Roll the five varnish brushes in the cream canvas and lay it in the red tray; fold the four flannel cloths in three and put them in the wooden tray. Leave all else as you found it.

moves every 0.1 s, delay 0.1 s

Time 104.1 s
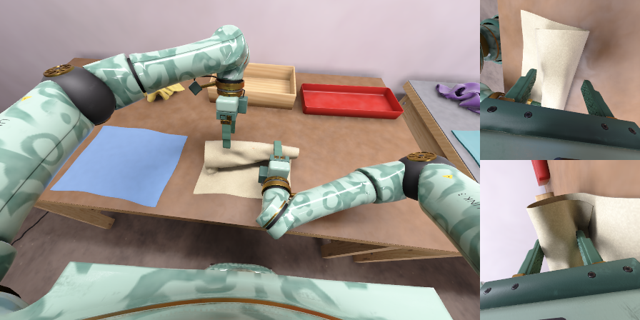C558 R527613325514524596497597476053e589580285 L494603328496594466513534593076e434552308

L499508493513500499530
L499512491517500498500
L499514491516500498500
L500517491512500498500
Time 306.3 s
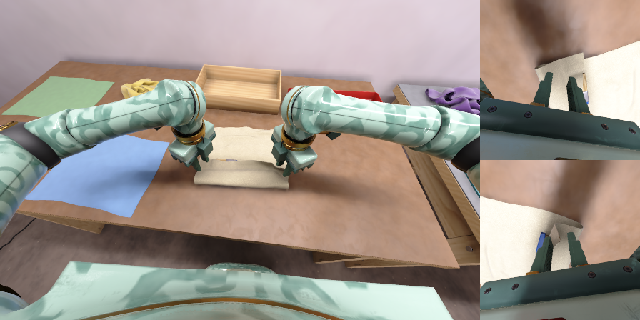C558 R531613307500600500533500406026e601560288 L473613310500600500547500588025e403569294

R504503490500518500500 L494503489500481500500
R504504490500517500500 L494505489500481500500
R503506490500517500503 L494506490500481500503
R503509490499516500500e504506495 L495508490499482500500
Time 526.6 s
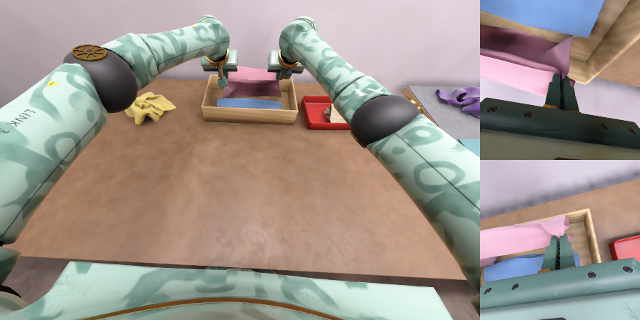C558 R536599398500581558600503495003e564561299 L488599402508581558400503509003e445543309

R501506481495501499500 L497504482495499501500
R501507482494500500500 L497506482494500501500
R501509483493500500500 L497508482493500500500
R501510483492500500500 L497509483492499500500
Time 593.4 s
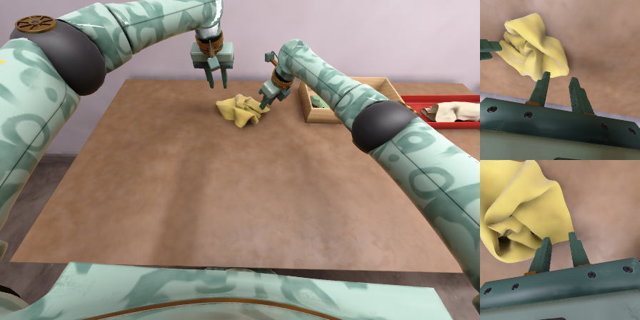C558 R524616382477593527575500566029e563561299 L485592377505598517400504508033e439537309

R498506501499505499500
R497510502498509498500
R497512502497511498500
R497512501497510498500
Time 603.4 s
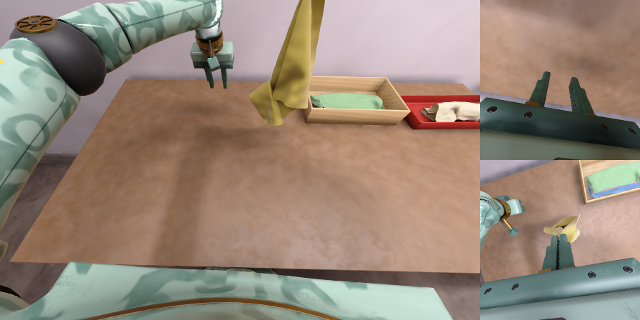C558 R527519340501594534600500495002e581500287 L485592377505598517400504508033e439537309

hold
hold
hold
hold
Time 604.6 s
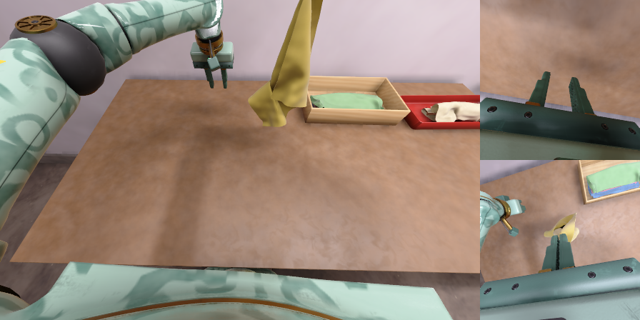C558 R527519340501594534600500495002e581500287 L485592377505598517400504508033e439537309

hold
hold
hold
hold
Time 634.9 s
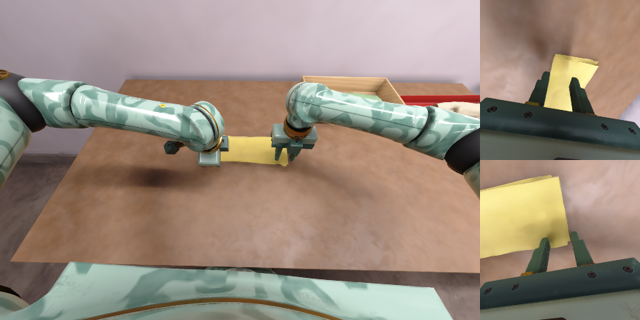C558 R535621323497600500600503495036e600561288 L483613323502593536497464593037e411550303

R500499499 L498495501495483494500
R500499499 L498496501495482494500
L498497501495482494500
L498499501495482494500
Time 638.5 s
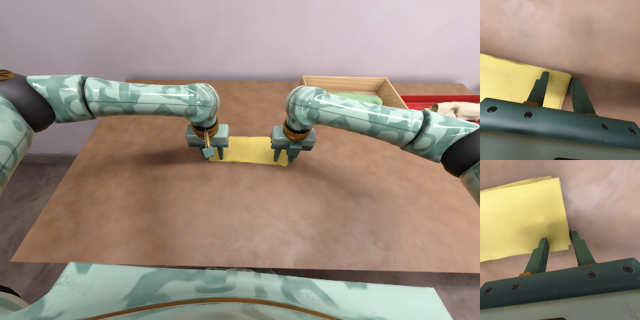C558 R535624324497600500600503495032e599564288 L481624325503600500400503505037e412551303

R498501499501500500493 L502501499500500500493
R498502500 L502501500500500500493
R498501500500500500493 L502501500
R497501500 L502501500500500501493
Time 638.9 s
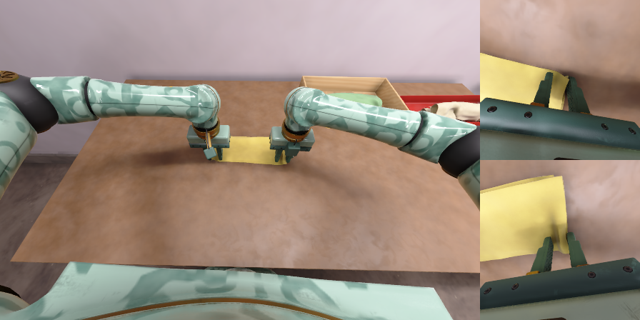C558 R534624324496600500600504495018e599564288 L482624325504600500400504505025e412552303

R497502500500500499493 L503501499
L502501499500500501493
R497502499500500500496 L502501500500500500500
R497502499 L502501500500500500496
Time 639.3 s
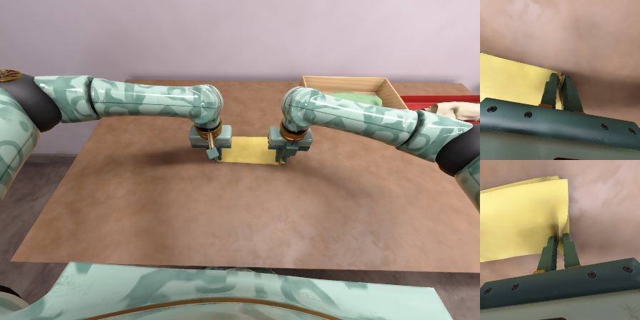C558 R533624324497600500600503495008e598564289 L483624325503600500400503505012e413552304

R497502500500500500497 L503501499
R497502500 L503501499500500500497
R497502500 L503501500
hold
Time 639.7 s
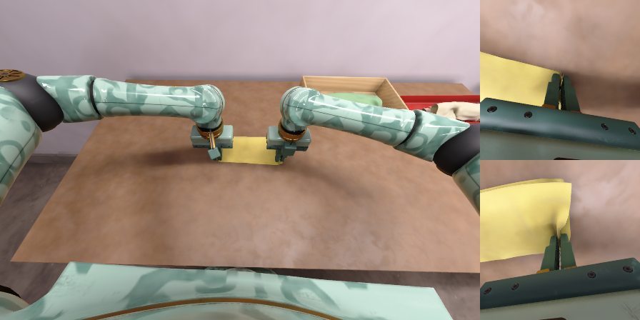C558 R531624324497600501600503495005e597564289 L484624325503600500400503505006e414552304

hold
hold
R500498499 L500497500500500500504
R500493500 L500493500
R500488501 L500488501
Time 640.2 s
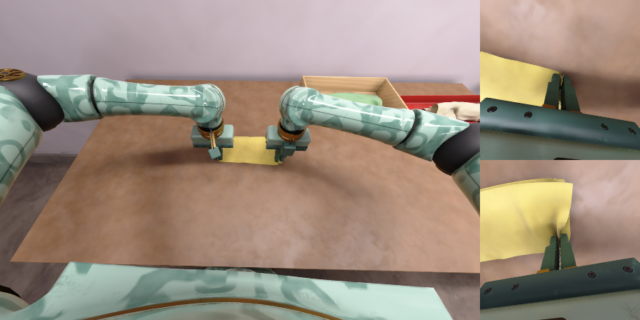C558 R531623324497600500600503495005e597563289 L484623325503600500400503505005e414551304

R500484503 L500484502
R500481504 L500480504
R500480506 L500480506
R500487504 L500487504
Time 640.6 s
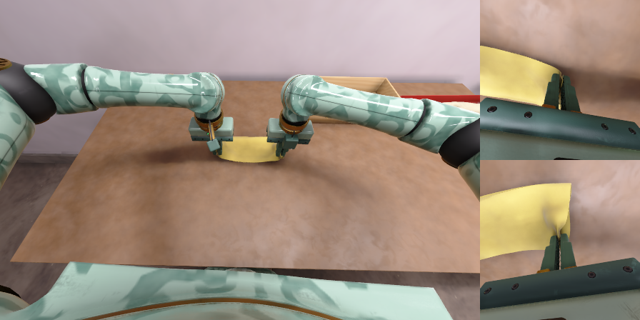C558 R531616325497600500600503495005e597559290 L484615327503600500400503505006e414546305

L501495501
hold
hold
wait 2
R501491503500499500500 L499491503501499500500
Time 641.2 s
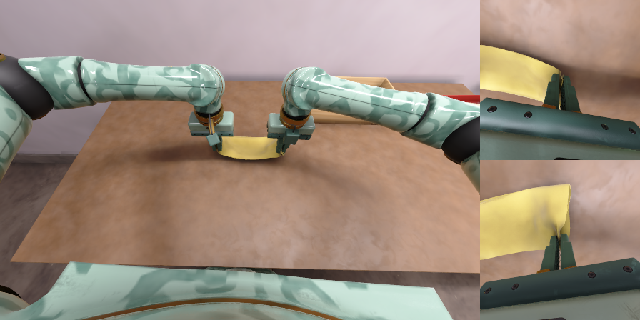C558 R531614326497600500600503495005e597558291 L484614327503600500400503505006e414546305

R502482507501498500500 L499482508501498500500
R502475511 L499476511
R502473511502499499500 L499474511502500500500
R502471513502500499500 L499471512503500501500
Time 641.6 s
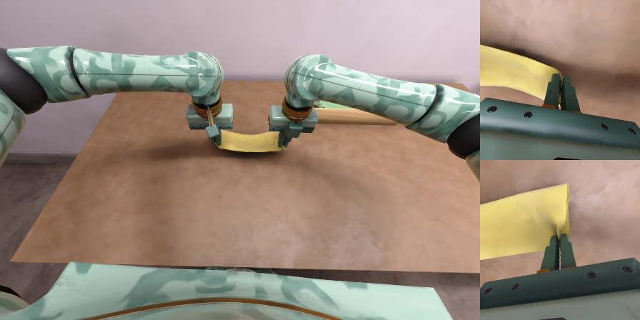C558 R532607329497600501600503497005e597552292 L484607331504600501400504503006e414540305

R502470513503500500500 L499469513503500501500
R502468512503501500500 L500468514503501500500
R501467511504502500500 L501468514504502500500
R500468512504502499500 L500468515504502500500
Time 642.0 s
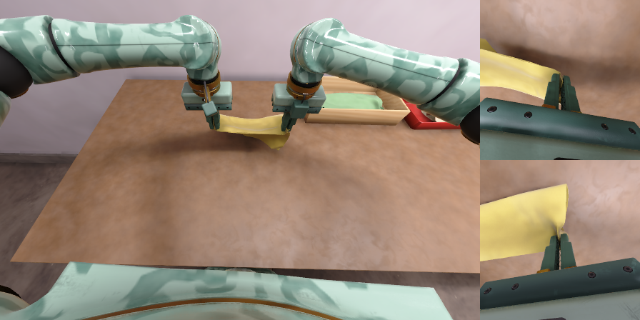C558 R533596334497600505600503497005e596547293 L484596336503600505400503504006e415535305

R501470514504501499500 L500470516504501500500
R501473517504501500500 L500473519504501500500
R501475520504501500500 L500476521504500500500
R500479522504500500500 L500479522504500500500
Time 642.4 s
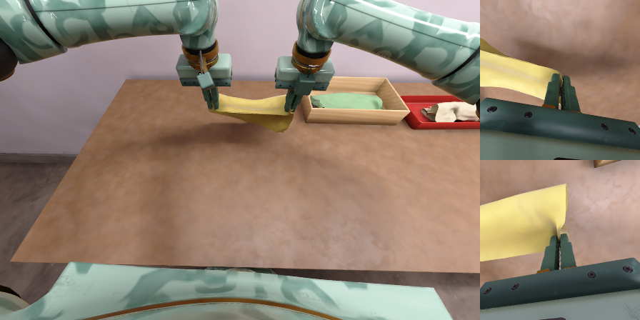C558 R533583340498599511600503495005e594539294 L484584343504599511400503506006e417528305

R500481524504500499500 L499482523504500500500
R500485523504500499500 L499485523504500500500
R500487520503500500500 L499487521
R500492512502500500500 L500492512502500500500
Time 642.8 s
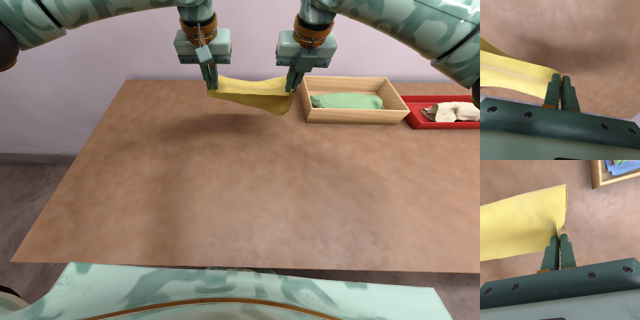C558 R533575351498599516600503495005e588535296 L484575354504599516400503506006e421526305

L500497504
hold
hold
hold
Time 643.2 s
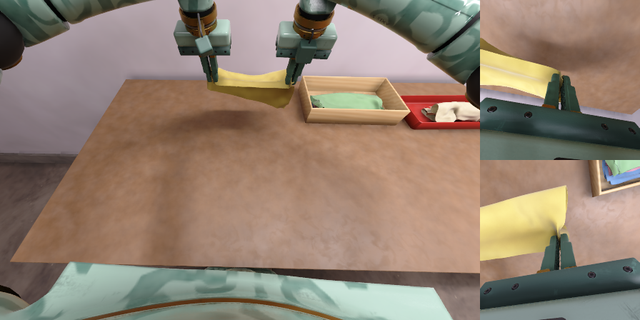C558 R533574353498598517600503495005e588535297 L484574356504598517400503507006e421525305

B500498500
B500492500
B501483500
B501473500
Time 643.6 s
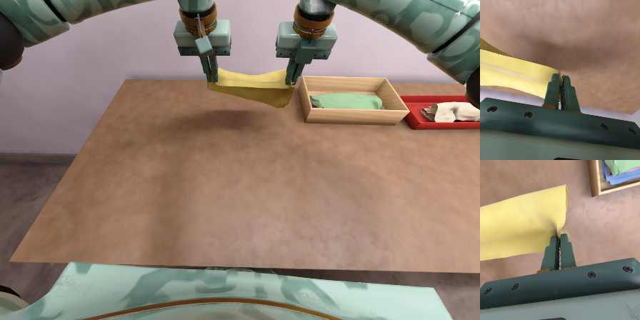C558 R533574353498599517600503495005e590535297 L484574356504598517400503506006e423526305

B501464501
B501457501
B502450501
B502443500
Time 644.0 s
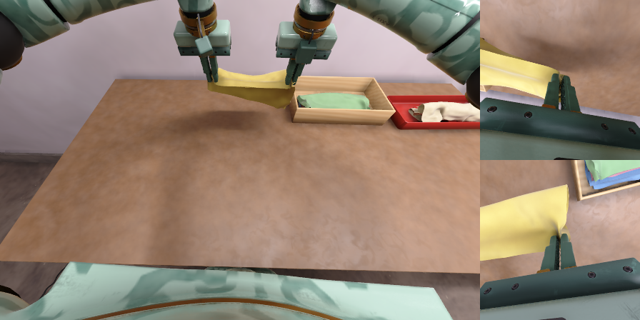C558 R533574353498599517600503495005e591535297 L484574356504598517400503507006e425526305

B502438500
B502434501
B502433501
B502432501
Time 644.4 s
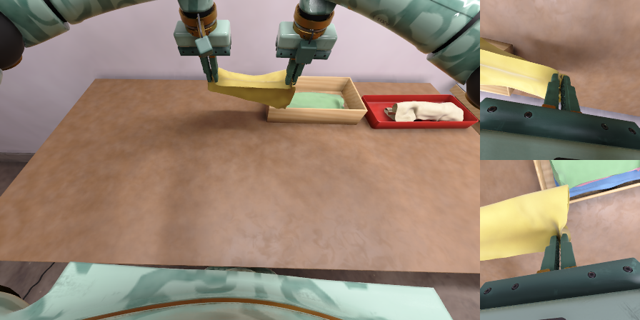C558 R533574353498599517600503495005e591535297 L484574356504598517400503506006e425526305

B502433500
B502434500
B502438501
B502443501
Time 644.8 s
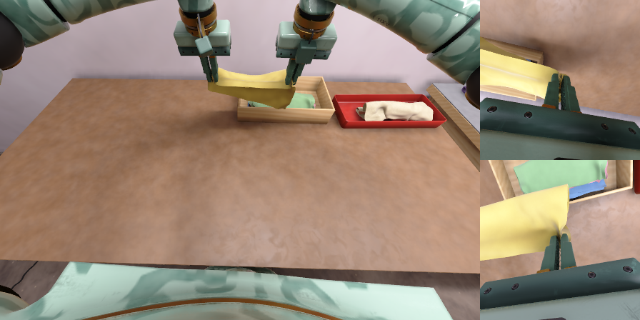C558 R533574353498599517600503495005e591535297 L484574356504598517400503506006e424525305

B502449500
B501456500
B501465501
B501473500
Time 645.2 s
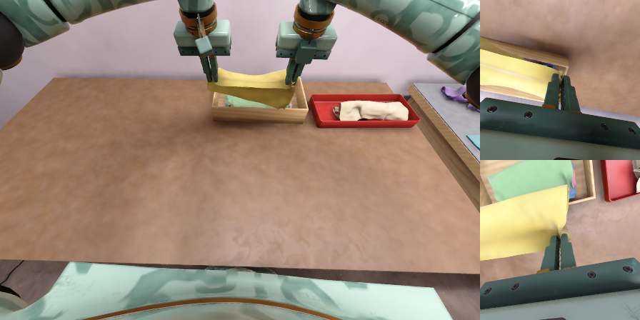C558 R533574353498599517600503495005e589535297 L484574356504598517400503506006e422525305

B501482500
hold
hold
hold
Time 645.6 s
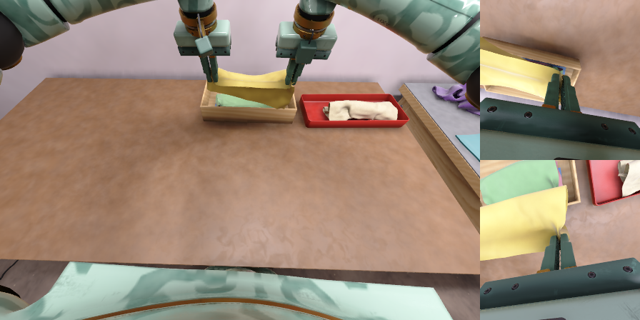C558 R533574353498599517600503495005e587535297 L484574356504598517400503506006e421525305

hold
hold
hold
hold
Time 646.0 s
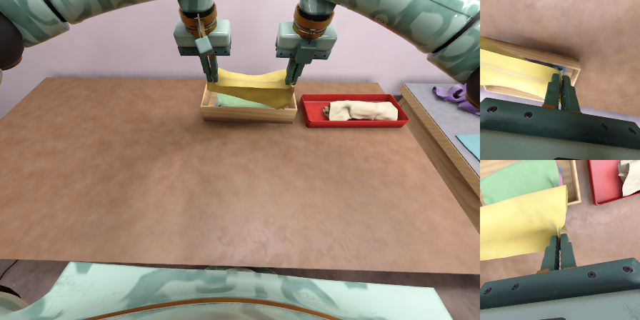C558 R533574353498599517600503495005e587535297 L484574356504598517400503506006e421526305

hold
hold
hold
hold
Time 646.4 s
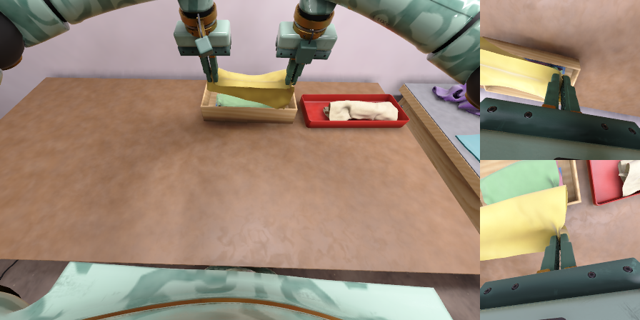C558 R533574353498599517600503495005e588535297 L484574356504598517400503506006e421525305

hold
hold
R501499505501500500500 L500499505501500500500
R501500511502500500500 L500499511
R501500516502500500500 L500500515502499500500
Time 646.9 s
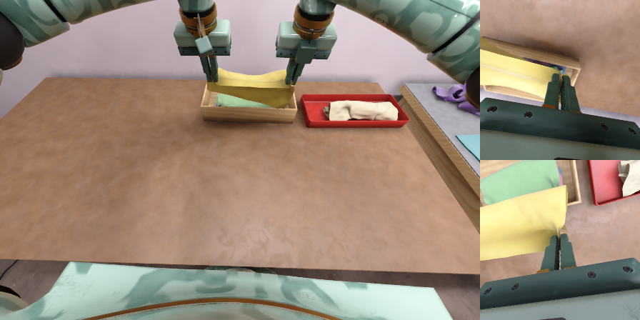C558 R533574354498598518600503495005e587535297 L484574357504598518400503507006e422526305

R501500517503500500500 L501500516503499500500
R501499518503500500500 L501499517503500500500
R501499519503500499500 L500499518503500500500
R501499520503500499500 L500500519503499500500
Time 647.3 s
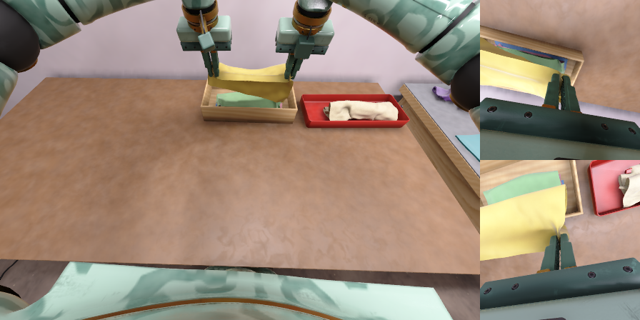C558 R533574362498598521600503495005e582537299 L484574364504598521400503506006e427527307

R501499520504499500500 L500500520504499500500
R502499521505499500500 L501500521504500500500
R502500522505500499500 L501500522504500500500
R501501523505500499500 L500501523505500500500
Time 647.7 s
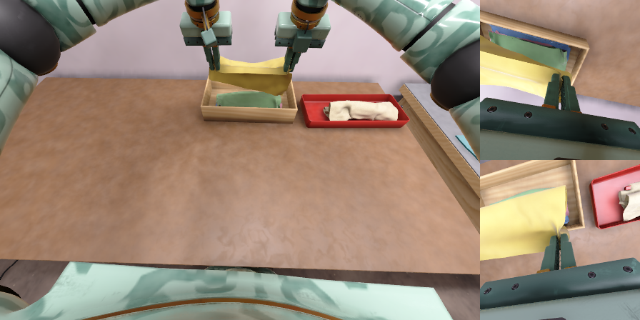C558 R534574370498597525600503496005e578537300 L484574372505597524400503506006e431529308

R501501524505500500500 L500502524505500500500
R501503525505500500500 L501504525505500500500
R502506526505500499500 L502507525506500500500
R502509525506500499500 L501509524506500500500
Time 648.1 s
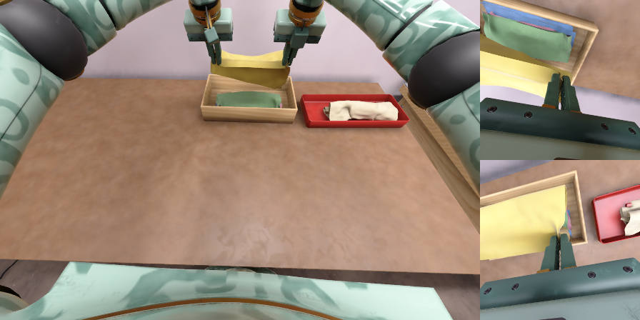C558 R534575381498595531600503496005e567538301 L485575384505595531400503506006e440532309

R501510523506500499500 L500511522506500500500
R501513520506500499500 L500514520506500501500
R501516518506500500500 L500517518505499501500
R501520515505500500500 L500521514505499500500
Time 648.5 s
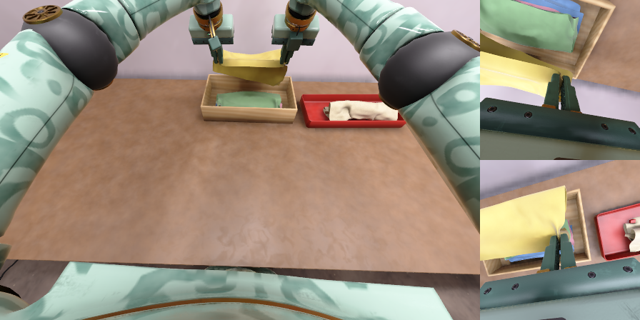C558 R535580389499593537600503497005e560539302 L486580392505593537400503506006e447535309

R502523511504500500500 L500524510504500500500
R500525506 L499526505
R500525500 L500525500
R500521493500501499500 L500520493
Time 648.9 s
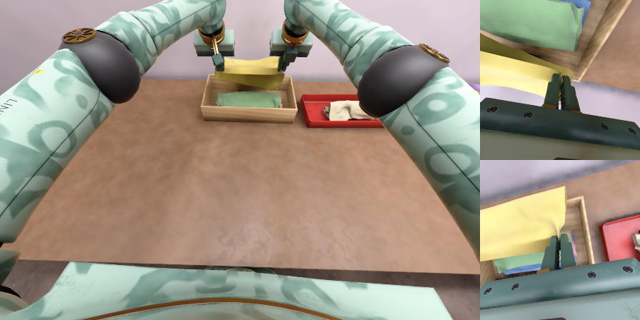C558 R535589394498591542600503497005e555542301 L486589397505591541400503506006e452541308

R500516486498501500500 L499515486498500500500
R500513481495500500500 L498512481495500500500
R500513479493500500500 L499512480493500500500
R499514481493500501500 L499514481493500501500e493502500
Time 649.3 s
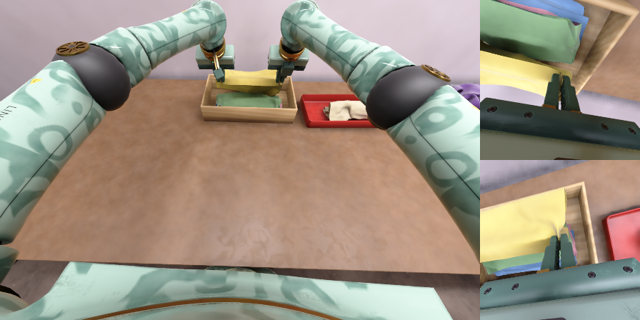C558 R535598389499592538600503496005e565550301 L486598391505592538400503506006e443545309

R499516484493500501500 L499516484493500501500e497503500
R499516487493500500500e499503500 L499516486493500500500e501505500
R500517488493500500500 L499517488493500500500
R500515490494500500500 L499515490494500500500
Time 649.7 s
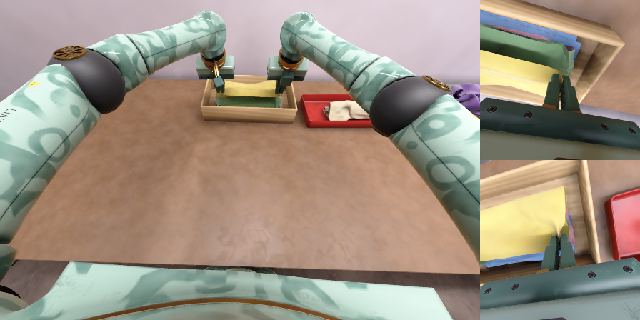C558 R534604383498595530600503496005e566552301 L485604386505595530400503506006e442546309

R500515490494500500500 L500515490494500501500
R500513492495500500500 L499514492495500501500
R500512493495500500500 L499513493496500501500
R500508495 L500507495497500500500
